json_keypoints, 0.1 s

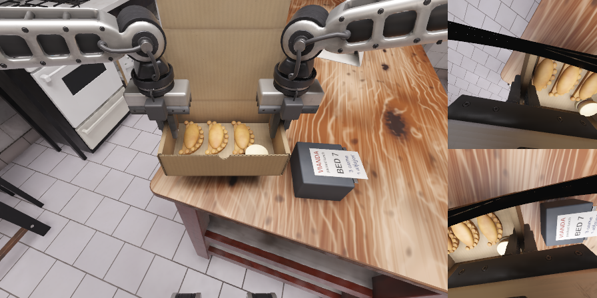R 438 -120 129, 0 0 -100, 1 -100 0, 9. L 437 120 129, 0 0 -100, 0 -100 0, 9. Base. Head 0 52. Camera 115 0 473, 62 0 -78, 0 -100 0
{"right": {"points": [438.0, -120.3, 249.1, 437.8, -105.7, 129.1, 437.9, -134.6, 129.1]}, "left": {"points": [436.3, 120.6, 248.8, 436.6, 105.9, 128.8, 436.5, 134.7, 128.8]}, "base": [0.0, 0.0, 0.000], "head": [0.000, 0.900]}

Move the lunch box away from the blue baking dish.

{"right": {"points": [439.9, -124.5, 213.1, 440.2, -114.6, 93.1, 440.4, -134.6, 93.1]}, "left": {"points": [439.1, 115.9, 212.9, 439.2, 105.6, 92.9, 439.1, 125.9, 92.9]}, "head": [-0.001, 0.899]}
